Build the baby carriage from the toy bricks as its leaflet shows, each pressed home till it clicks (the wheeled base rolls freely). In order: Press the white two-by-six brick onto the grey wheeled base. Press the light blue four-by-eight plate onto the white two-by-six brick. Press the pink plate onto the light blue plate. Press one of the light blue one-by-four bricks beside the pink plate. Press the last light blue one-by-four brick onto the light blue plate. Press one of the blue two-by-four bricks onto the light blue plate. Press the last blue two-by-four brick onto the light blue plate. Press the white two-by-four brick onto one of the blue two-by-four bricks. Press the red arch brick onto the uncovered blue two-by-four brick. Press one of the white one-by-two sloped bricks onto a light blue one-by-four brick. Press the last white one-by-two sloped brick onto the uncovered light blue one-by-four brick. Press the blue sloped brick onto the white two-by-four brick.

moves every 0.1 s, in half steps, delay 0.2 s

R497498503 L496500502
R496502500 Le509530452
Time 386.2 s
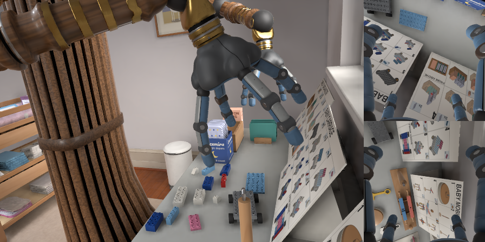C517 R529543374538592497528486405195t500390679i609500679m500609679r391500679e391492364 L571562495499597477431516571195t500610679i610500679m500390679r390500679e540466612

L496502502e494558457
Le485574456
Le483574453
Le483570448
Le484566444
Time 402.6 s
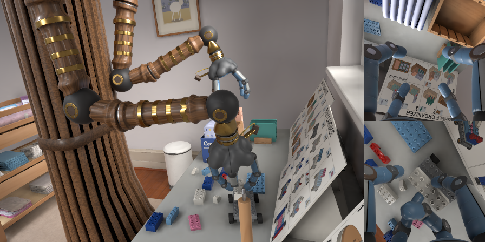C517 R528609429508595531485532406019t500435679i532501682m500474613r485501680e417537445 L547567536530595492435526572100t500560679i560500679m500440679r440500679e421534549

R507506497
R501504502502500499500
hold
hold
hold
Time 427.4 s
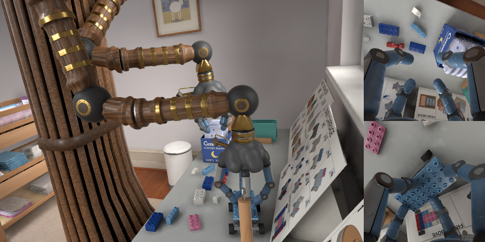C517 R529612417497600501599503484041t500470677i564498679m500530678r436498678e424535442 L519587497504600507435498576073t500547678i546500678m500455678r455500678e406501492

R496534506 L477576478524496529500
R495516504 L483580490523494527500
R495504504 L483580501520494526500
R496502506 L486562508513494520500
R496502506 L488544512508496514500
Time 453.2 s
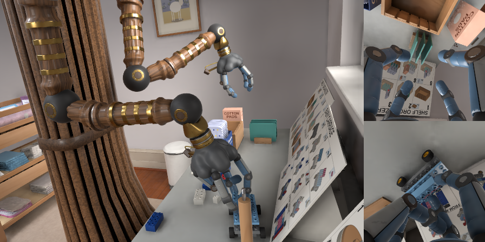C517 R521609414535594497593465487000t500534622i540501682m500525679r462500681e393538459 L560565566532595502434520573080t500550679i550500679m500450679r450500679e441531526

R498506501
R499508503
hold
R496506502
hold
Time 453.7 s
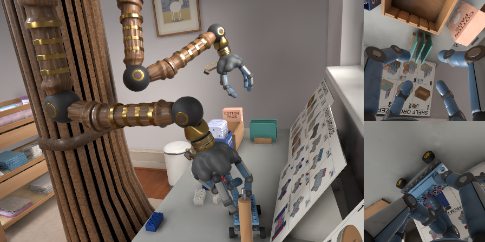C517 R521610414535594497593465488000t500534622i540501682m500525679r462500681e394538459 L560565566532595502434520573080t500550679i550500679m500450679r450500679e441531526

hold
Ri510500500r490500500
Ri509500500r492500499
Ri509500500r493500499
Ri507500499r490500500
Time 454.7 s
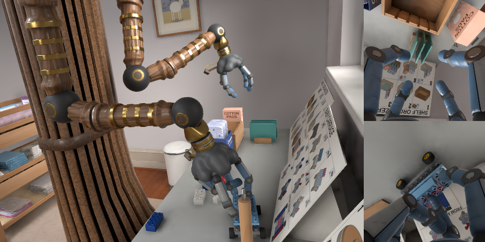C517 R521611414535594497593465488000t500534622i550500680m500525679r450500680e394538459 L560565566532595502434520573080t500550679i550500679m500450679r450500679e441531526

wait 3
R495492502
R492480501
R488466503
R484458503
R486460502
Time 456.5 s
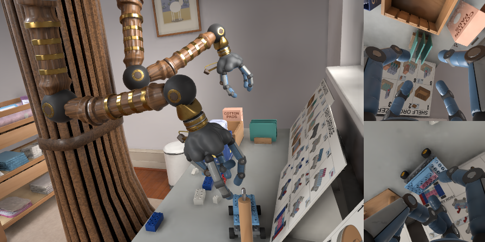C517 R518596415530595498594470487000t500534622i550500679m500525679r451500679e396538457 L560565567532595502434520573080t500550679i550500679m500450679r450500679e441531526

R519506498503502536500
R513508501501502528500
R505506502501502517500
hold
hold
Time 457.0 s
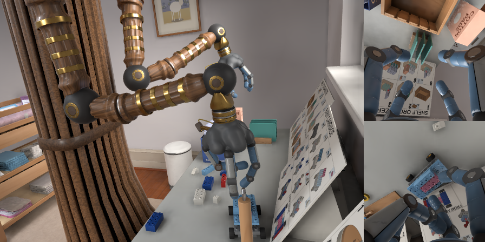C517 R522597414501600500599499485000t500534622i550500679m500525679r451500679e416537448 L560565566531595502434520573080t500550679i550500679m500450679r450500679e441531526

hold
Rt500495516i491500501r508500501
Rt500484530i493500502r507500502
Rt500482530i493500502r507500502
Rt500484519i493500501r507500501
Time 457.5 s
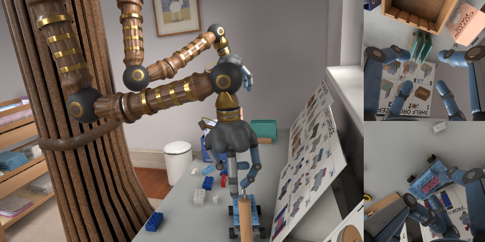C517 R522597414500600500599500484000t500532632i546500680m500525679r454500680e416537448 L560565566532595502434520573080t500550679i550500679m500450679r450500679e441531526

Rt500484514i491500501r508500501
Rt500483512i490500500r510500500
Rt500482512i488500498r511500498
Rt500480511i490500497r511500497
Rt500483507
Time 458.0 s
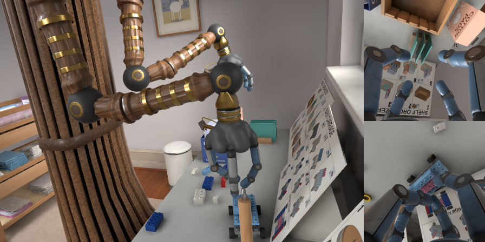C517 R522597414500600500599500484004t500502666i534500682m500525679r466500681e416537448 L560565567532595502434520573080t500550679i550500679m500450679r450500679e441531526

Rt500488503
Rt500492501
Rt500498499
Rt500494504
hold
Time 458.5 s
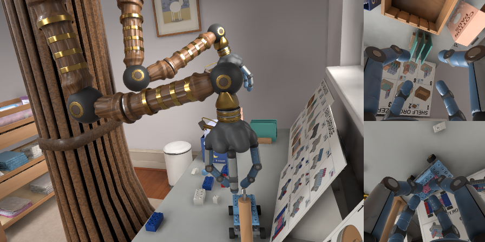C517 R522597414500600500599500484025t500480675i526500679m500525679r475500679e416537448 L560565566532595502434520573080t500550679i550500679m500450679r450500679e441531526

hold
R498502501
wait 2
R497518499
R497534499
R496542500
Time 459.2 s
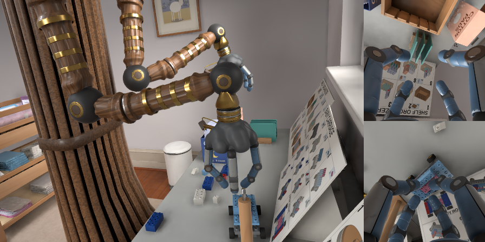C517 R522597414500600500599500484030t500475679i526500679m500525679r475500679e416537448 L560565566532595502434520573080t500550679i550500679m500450679r450500679e441531526

R496540502
R498528501
R498518501
R496518502
R496522502i499500500
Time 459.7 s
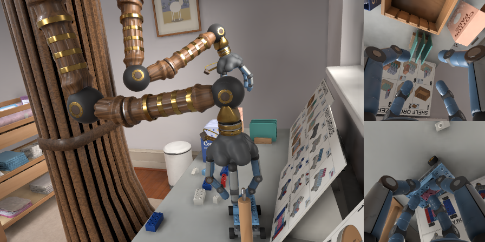C517 R522606414500600500599500484030t500475679i526500679m500525679r475500679e416537448 L560565566532595502434520573080t500550679i550500679m500450679r450500679e441531526

R496520502i500500501r499501501
R496514502i501500502r498501502
Ri503500503r498501503
Rr498502503
R496506502i506501504r496502503
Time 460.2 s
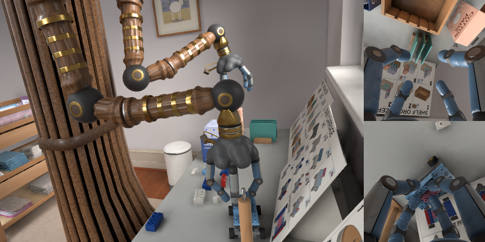C517 R522607414500600500599500484031t500475679i523500678m500525679r476499678e416537448 L560565567532595502434520573080t500550679i550500679m500450679r450500679e441531526

R495498502
R496498502i502500500r497500500
R496500502i501500498
Ri501499498r501499499
Ri500500499
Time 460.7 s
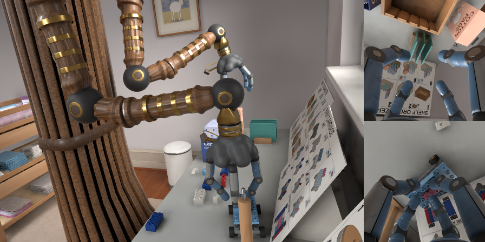C517 R522606414500600500599500484031t500475679i526500680m500525679r474501680e416537448 L560565566532595502434520573080t500550679i550500679m500450679r450500679e441531526

R497500503t500497500i502500500m500502500r498500500
R496494515500504496500t500491500i507500500m500508499r492500499
R493486534499508494500t500486500i513500500m500513499r487500499
R489484558500514489500t500484500i516500500m500517500r483500500
R484486582500520485500t500486500i515500501m500516501r484500501
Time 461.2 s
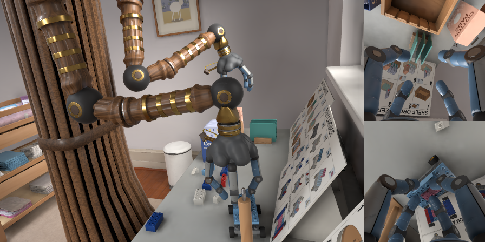C517 R522605416502600500598498482041t500469679i530500678m500530678r470500678e413538449 L560565566532595502434520573080t500550679i550500679m500450679r450500679e441531526

R480492603503524481500
R479498615504526480500m500505500r495500500
R481506620508526483500
R483512619513526490500i501500500
R485516618515526500500
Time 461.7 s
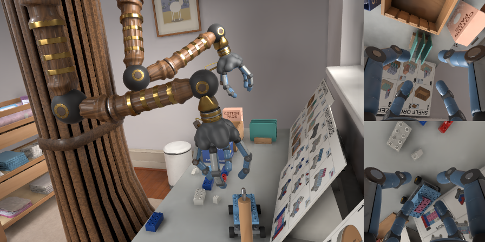C517 R518601441516599500591485462075t500452679i547500679m500547679r453500679e395538458 L560565567532595502434520573080t500550679i550500679m500450679r450500679e441531526

R485518618518524512500
R487518618522524525500
R490518614522522534500
R492516600521520537500
R492514585518516536500
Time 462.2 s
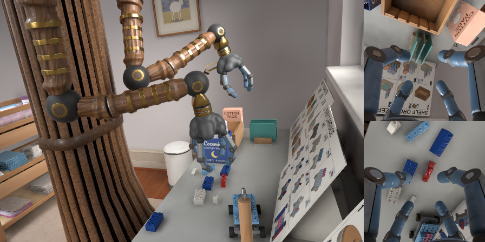C517 R515605474508599512579501439076t500452679i547500679m500548679r452500679e401538458 L560565567532595502434520573080t500550679i550500679m500450679r450500679e442531526

R492510561512510527500
R495506537508506518500
R495502518
R496502506503500503500
hold
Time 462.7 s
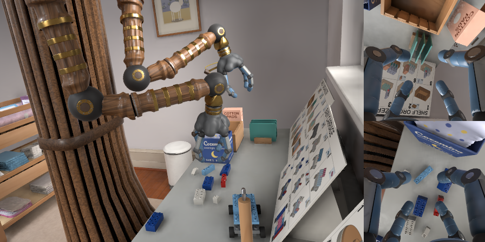C517 R513608492486596523568526431076t500452679i547500679m500548679r452500679e415537455 L560565567532595502434520573080t500550679i550500679m500450679r450500679e441531526

R499502498500500500500
hold
Rt500513500i502500500m500491501r498500500
Rt500510503m500493502
Rt500512502m500485496
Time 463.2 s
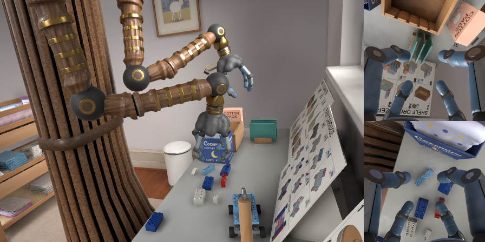C517 R513608492485596523567527431075t500453679i547500679m500547679r452500679e415537455 L560565567532595502434520573080t500550679i550500679m500450679r450500679e441531526

Rt500514499m500484494
Rm500484494
Rm500485492
Rm500485492
Rm500486491
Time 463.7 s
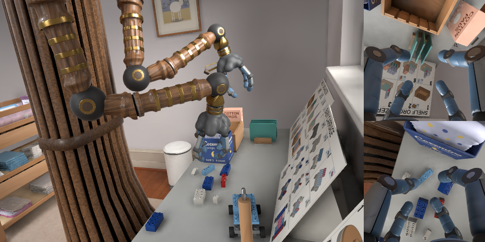C517 R513608492485596523567527431032t500475679i549500679m500526674r451500679e415537455 L560565567532595502434520573080t500550679i550500679m500450679r450500679e441531526

Rm500486491
Rm500487490
Rm500488489
Rm500488489
Rm500489488
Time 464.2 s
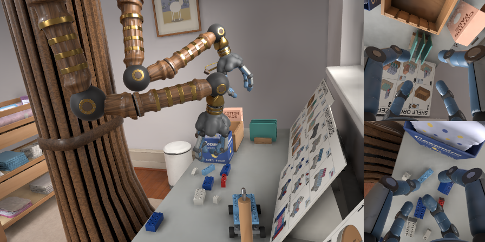C517 R513608492485596523567527431009t500475679i549500679m500503659r451500679e415537455 L560565567532595502434520573080t500550679i550500679m500450679r450500679e441531526

Rm500490488
Rm500490488
Rm500491487
Rm500492487
Rm500493487
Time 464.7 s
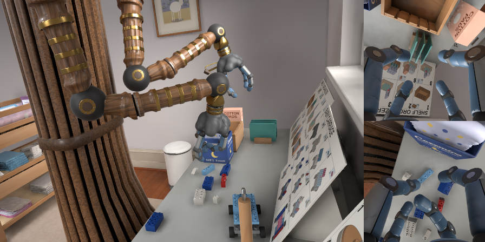C517 R513608492485596523567527431000t500475679i549500679m500487641r451500679e415537455 L560565567532595502434520573080t500550679i550500679m500450679r450500679e441531526

R495508502m500493487
R495514502m500494486
R495516502m500495487
R495516504
R494520505m500499496
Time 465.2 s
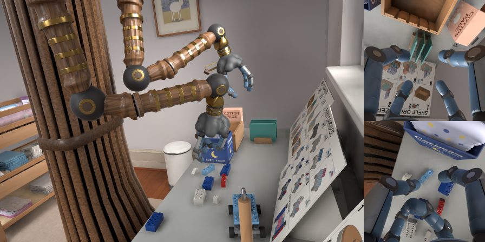C517 R513609493485596523567527431000t500475679i549500679m500476619r451500679e415537455 L560565567532595502434520573080t500550679i550500679m500450679r450500679e441531526

R492524506
R492526506
R492526506
R494526505
R492528506
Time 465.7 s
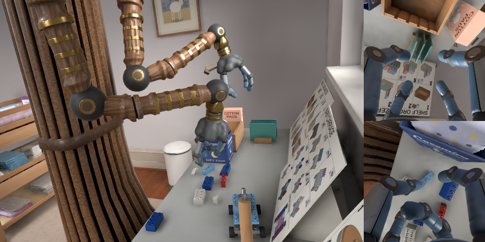C517 R512615494485596523567527431000t500475679i549500679m500474614r451500679e415537455 L560565567532595502434520573080t500550679i550500679m500450679r450500679e441531526

R492526506
R492528506502498499500
R493530508
R493530508
R492522506
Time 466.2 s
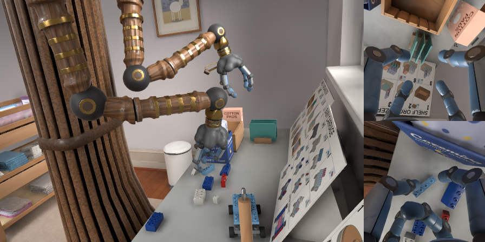C517 R511622496485596524568528432000t500475679i549500679m500474614r451500679e415537456 L560565567532595502434520573080t500550679i550500679m500450679r450500679e441531526

R495512502
R496506502
hold
hold
hold
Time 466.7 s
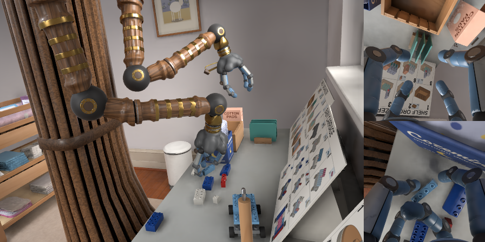C517 R510625497485596524568528432000t500475679i549500679m500474614r451500679e415537456 L560565567532595502434520573080t500550679i550500679m500450679r450500679e441531526

hold
R496502500
hold
R496502500
hold
R496502500
hold
Ri492500501r507500502
hold
Ri491500501r509500501
Ri489500499r511500499
Ri490500499r511500498
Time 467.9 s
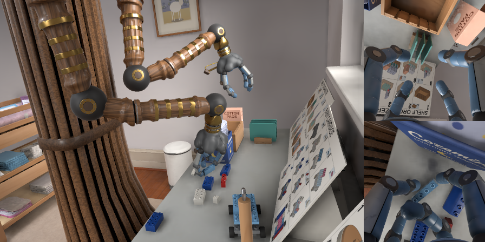C517 R510625497485596524568528432000t500475679i542500680m500474614r457500681e415537456 L560565567532595502434520573080t500550679i550500679m500450679r450500679e441531526

Ri488500497r513500497
Ri485500495r513500496
Ri484500494
hold
Ri484500494
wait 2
R496494500
R496484500
R495474494498498496500
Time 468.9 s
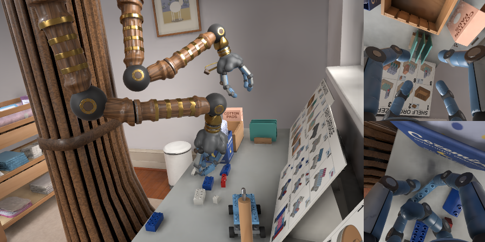C517 R510625497485596524568528432000t500475679i538500681m500474614r460500681e415537456 L560565567532595502434520573080t500550679i550500679m500450679r450500679e441531526

R497466484499496492500
R502450464498492486500
R508438444495486478500
R515442421490482472500
R521452405486480469500
